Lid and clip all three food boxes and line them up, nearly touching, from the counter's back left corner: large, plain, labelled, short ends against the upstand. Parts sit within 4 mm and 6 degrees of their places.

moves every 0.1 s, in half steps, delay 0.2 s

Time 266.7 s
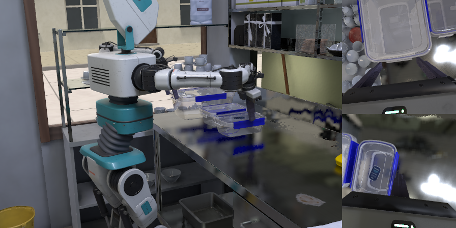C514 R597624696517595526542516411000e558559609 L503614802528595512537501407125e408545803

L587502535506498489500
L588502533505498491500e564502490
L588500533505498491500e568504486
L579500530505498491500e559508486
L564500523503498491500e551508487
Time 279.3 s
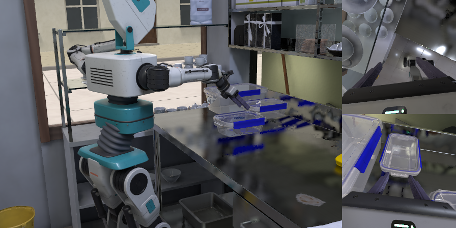C514 R603628780566570527538500408070e545565690 L439601790499600500582501442125e366548791

R451476431494500513500
R447480419492500516500
R447482419492500518500e535470438
R445486417492502518500e529468436
R445488417492502518500
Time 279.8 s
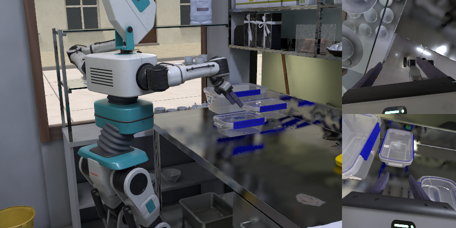C514 R590621767560576525539500408070e555556676 L439601790499600500582501442125e366548791

R446494415492500518500
R445496417492500518500
R443494416491502516500e514484444
R443494416491502516500
R444494414490500518500
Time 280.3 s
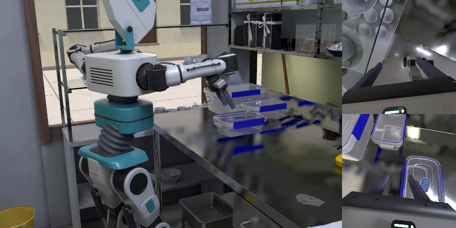C514 R575618745548585521539501408070e562550659 L439601790499600500582501442125e366548791

R444494414492500518500
R443496416492500518500
R443494416492500518500e502492444
R443494416490500518500e500488443
R448494422491502516500
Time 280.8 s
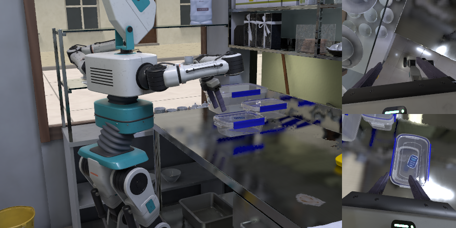C514 R560616722535593515539500408070e565549642 L439601790499600500582501442125e366548791

R468496451494502511500
R489498484
hold
hold
hold
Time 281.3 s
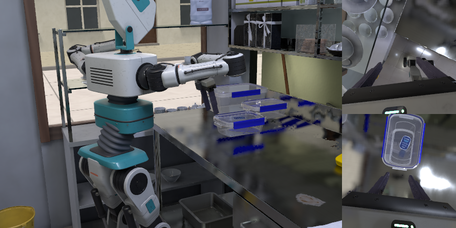C514 R550615707525596511538500408070e564547631 L439601790499600500582501442125e366548791

R501532498499498502500
R503560499
R509562503499498502500
R515546507
R518526508
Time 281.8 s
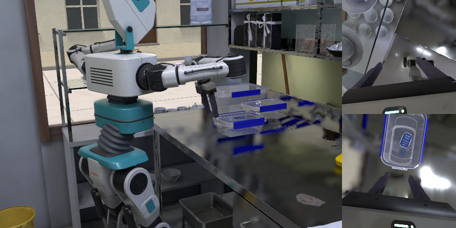C514 R550621707524597510539500408070e565551632 L439601790499600500582501442125e366548791

R526512511
R541504518501502496500
R555502524502502494500
R568500531504500493500e500496506
R577500534504500493500
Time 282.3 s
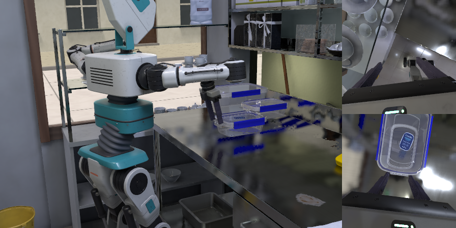C514 R557628709524597510539500408070e565554632 L439601790499600500582501442125e366548791

R583500536505502491500
R582502538505502491500
R580500537503500491500
R583500536504500489500
R581500535506500489500e499500521
